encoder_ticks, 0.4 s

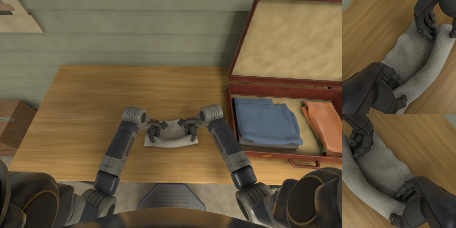R joints 31 10 -52 84 14 -76 4, 396 -88 829, -42 0 -91, 86 31 -40, 36, tips 15 22 124, 21 73 125, 4 72 125, -12 73 122, -28 75 109. L joints -1 4 -14 87 9 -78 0, 381 86 831, -42 0 -91, -87 30 40, 25, tips 16 -30 123, 21 -66 124, 4 -74 125, -13 -68 122, -28 -70 110. Torso joints 716. Base. Head 1 60. Camera 99 1 1561, 50 1 -87, 2 -100 0
2400,2164,1459,3004,2212,1180,2093,36,15,22,124,21,73,125,4,72,125,-12,73,122,-28,75,109,2037,2097,1884,3040,2145,1159,2046,25,16,-30,123,21,-66,124,4,-74,125,-13,-68,122,-28,-70,110,716,0,0,2048,2060,2732

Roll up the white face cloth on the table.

2415,2184,1430,2993,2227,1190,2103,36,15,22,124,21,73,125,4,72,125,-12,73,122,-27,76,109,2037,2107,1885,3029,2146,1166,2045,37,15,-21,124,21,-73,126,4,-73,125,-13,-73,122,-27,-75,110,716,0,0,2048,2061,2730
